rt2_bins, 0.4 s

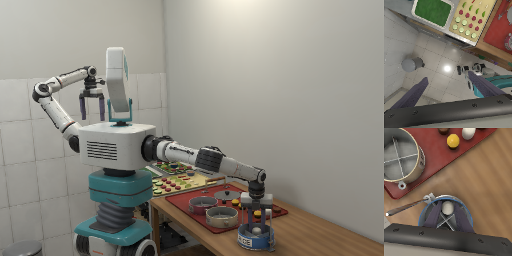R 220 -589 856, 15 5 -99, 25 -97 -1, 39. L 299 395 1285, 0 0 -100, 0 -100 0, 128. Base. Camera -1226 -1109 1568, 86 49 -17, 49 -87 -3

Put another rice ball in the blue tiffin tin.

0 124 127 163 128 128 128 172 128 128 128 128 128 128 0 128 128 128
